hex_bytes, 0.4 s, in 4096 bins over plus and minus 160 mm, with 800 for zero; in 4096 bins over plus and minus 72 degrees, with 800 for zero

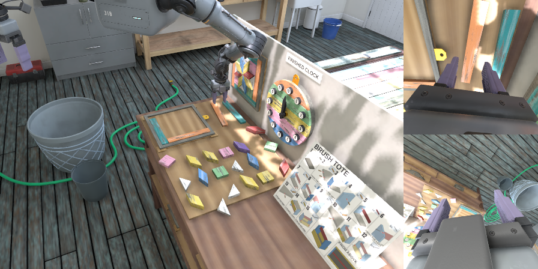R -547 399 823, 0 100 0, -91 0 41, 94. L 104 922 1437, 0 100 0, 96 0 27, 49. Base. Camera 1034, 0 63 78, 100 -1 0

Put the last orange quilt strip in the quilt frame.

8008008008008008000007FB80F8638008008007A0800800800
